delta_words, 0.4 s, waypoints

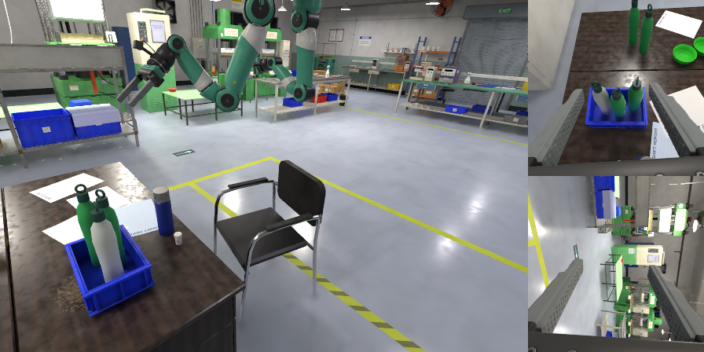R -110 132 1681, -69 22 69, -6 -97 25, 80. L -425 172 874, -53 64 -56, -73 0 68, 80. Base. Camera 1474, 2 43 90, 100 -4 0

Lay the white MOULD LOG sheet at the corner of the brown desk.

R right 0 tipaway 0 L right 0 tipaway 0 B611552400
